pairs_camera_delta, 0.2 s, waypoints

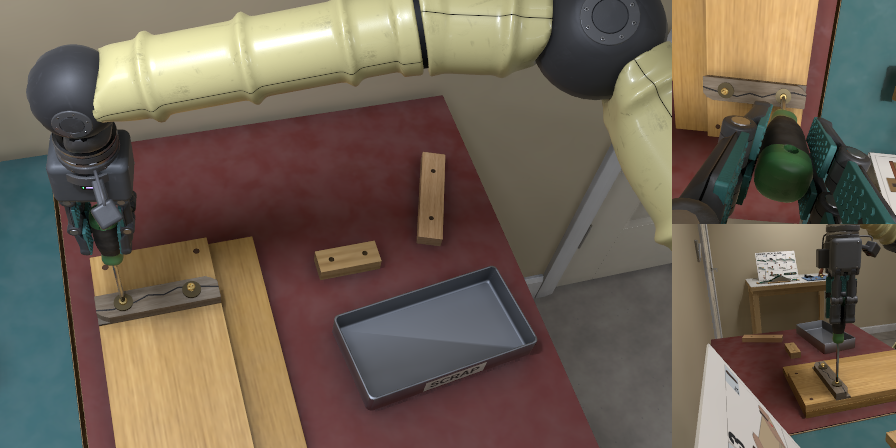R -265 5 1030, -9 56 82, -99 2 -12, 31. Base. Camera 1099, 8 -57 -82

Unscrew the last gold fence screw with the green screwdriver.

position x=+0 y=+0 z=+3 rotation rx=+1.9 ry=-13.6 rz=-19.7 grip=-31 | base forward=+0 left=+0 turn_left=+0.0
